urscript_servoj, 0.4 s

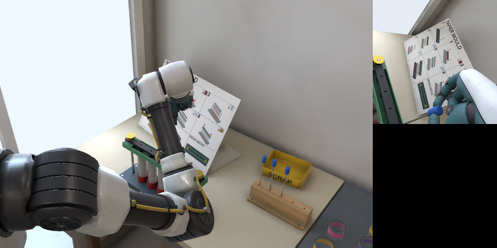R joints 25 37 115 31 -97 18, 498 -385 1109, 3 -3 -100, 99 -10 3, 3, tips 17 34 106, 18 58 108, 7 45 63, -10 43 55, -22 42 50. Torso joints 431. Base. Camera -426 -314 1729, 82 -10 -56, -11 -99 1
servoj([0.4367, 0.6451, 2.0019, 0.5446, -1.6980, 0.3082])
rq_move(248)
set_thumb([0.017, 0.034, 0.106])
set_index([0.018, 0.058, 0.108])
set_middle([0.007, 0.045, 0.063])
set_ring([-0.010, 0.043, 0.055])
set_little([-0.022, 0.042, 0.050])
set_torso([0.431])
set_base([0.000, 0.000, 0.0000])

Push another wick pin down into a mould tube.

servoj([0.4160, 0.6365, 1.9945, 0.5300, -1.6734, 0.3027])
rq_move(255)
set_thumb([0.017, 0.038, 0.104])
set_index([0.019, 0.053, 0.105])
set_ring([-0.010, 0.043, 0.056])
set_little([-0.021, 0.041, 0.051])
set_base([0.000, 0.000, -0.0001])
